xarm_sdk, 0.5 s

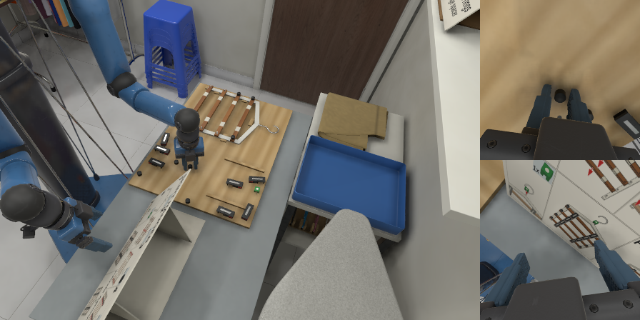R 366 -275 136, 33 29 -90, 75 -66 6, 94. L 451 85 27, 0 0 -100, -86 -51 0, 26. Base. Camera 770 -510 920, -14 60 -78, 94 33 8
right.set_servo_cartesian([365.5, -275.5, 135.9, 176.2, -25.6, 50.3])
right.set_gripper_position(850)
left.set_servo_cartesian([450.8, 85.0, 27.2, 179.9, 0.0, -59.5])
left.set_gripper_position(235)
base.move(0.0, 0.0, 0.0)

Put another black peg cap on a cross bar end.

right.set_servo_cartesian([365.5, -275.6, 135.8, 176.2, -25.6, 50.4])
left.set_servo_cartesian([450.9, 85.0, 26.7, 180.0, -0.1, -59.5])
left.set_gripper_position(18)
base.move(0.0, -0.1, 0.0)
